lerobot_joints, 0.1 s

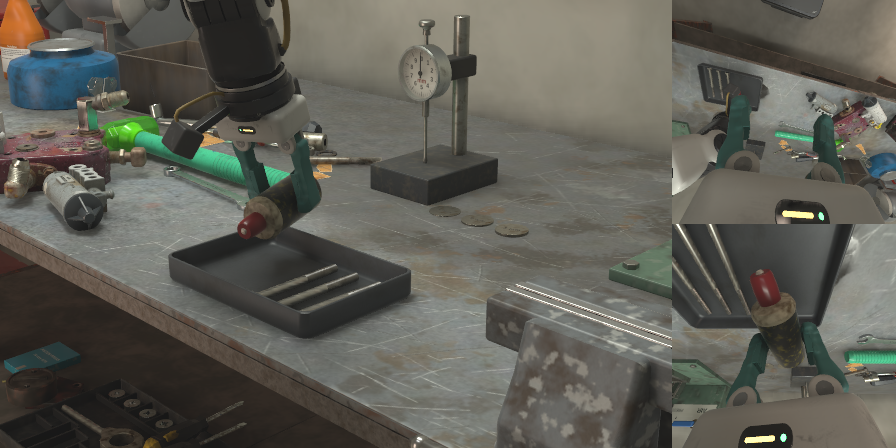R joints -1 60 17 84 -40 27 26, 569 -77 72, 26 -1 -96, -25 96 -8, 36. L joints -22 14 3 112 -1 55 25, 402 24 278, 0 0 -100, 0 100 0, 72. Torso joints 741. Camera -29 -799 373, 64 69 -33, 73 -68 -2
{"right_j1.pos": -0.7, "right_j2.pos": 59.6, "right_j3.pos": 16.8, "right_j4.pos": 84.0, "right_j5.pos": -39.6, "right_j6.pos": 27.4, "right_j7.pos": 26.2, "right_grip.pos": 50, "left_j1.pos": -21.6, "left_j2.pos": 13.9, "left_j3.pos": 3.2, "left_j4.pos": 111.6, "left_j5.pos": -1.0, "left_j6.pos": 54.6, "left_j7.pos": 25.3, "left_grip.pos": 100, "t1.pos": 741.3}

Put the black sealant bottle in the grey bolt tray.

{"right_j1.pos": -0.3, "right_j2.pos": 60.1, "right_j3.pos": 17.0, "right_j4.pos": 84.3, "right_j5.pos": -35.8, "right_j6.pos": 29.0, "right_j7.pos": 31.8, "right_grip.pos": 37, "left_j1.pos": -21.6, "left_j2.pos": 13.9, "left_j3.pos": 3.2, "left_j4.pos": 111.5, "left_j5.pos": -1.0, "left_j6.pos": 54.6, "left_j7.pos": 25.3, "left_grip.pos": 100, "t1.pos": 741.3}
